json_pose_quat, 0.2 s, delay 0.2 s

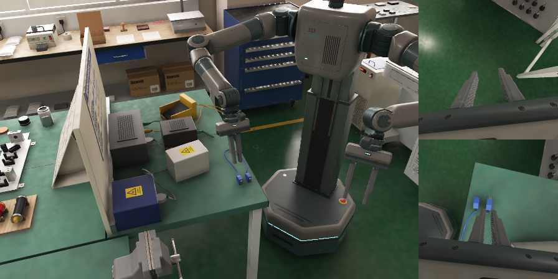R 659 -77 97, 18 29 -94, 85 -53 0, 13. L 665 392 172, 42 7 -91, 17 -99 0, 49. Base. Camera 1544 544 968, -62 -53 -58, -63 77 -4
{"right": {"position": [0.659, -0.077, 0.097], "rotation": [0.085, -0.862, -0.476, -0.150], "gripper": 0.013}, "left": {"position": [0.665, 0.392, 0.172], "rotation": [0.020, -0.973, -0.080, -0.216], "gripper": 0.049}, "base": [0.000, 0.000, 0.000]}

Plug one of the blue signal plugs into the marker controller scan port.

{"right": {"position": [0.673, -0.055, 0.081], "rotation": [0.084, -0.863, -0.476, -0.150]}, "left": {"position": [0.666, 0.392, 0.171], "rotation": [0.020, -0.973, -0.080, -0.215]}}
